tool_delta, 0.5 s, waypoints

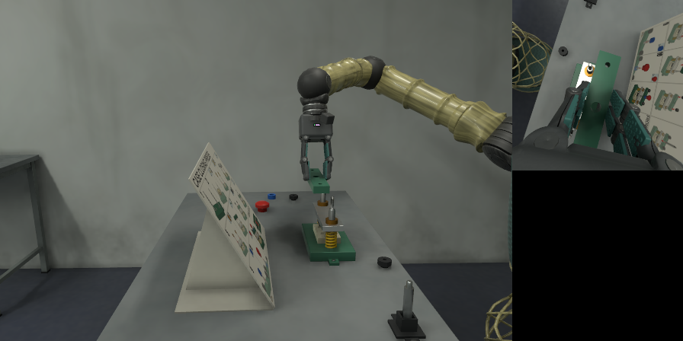R 149 240 1005, -1 95 -33, -100 0 1, 38. Camera 439, 0 22 97, 100 2 0

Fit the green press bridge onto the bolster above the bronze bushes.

R499477504500500500479
